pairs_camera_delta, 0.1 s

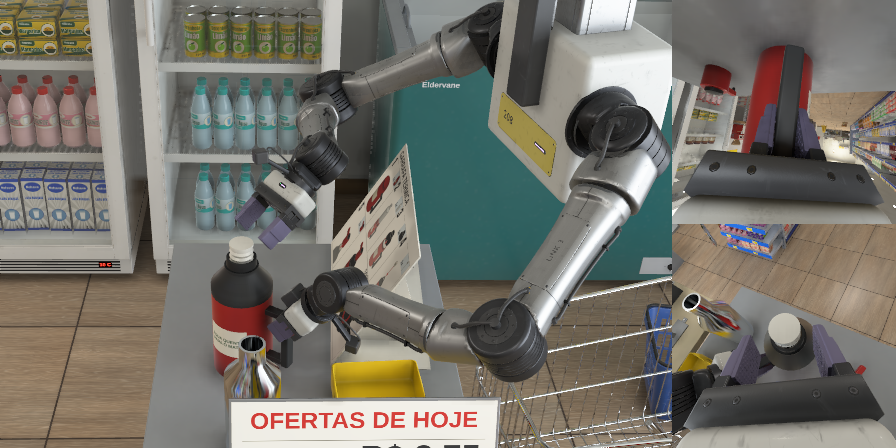R -141 9 1785, -67 73 -11, -61 -45 65, 66. L -96 186 1825, -61 43 67, -50 46 -74, 22. Base. Camera 1281, 4 -84 -54

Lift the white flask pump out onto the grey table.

R: position x=-20 y=+21 z=-3 rotation rx=+0.0 ry=-0.3 rz=+0.1 | L: position x=+0 y=+0 z=+0 rotation rx=+0.1 ry=-0.1 rz=+0.0 grip=-22
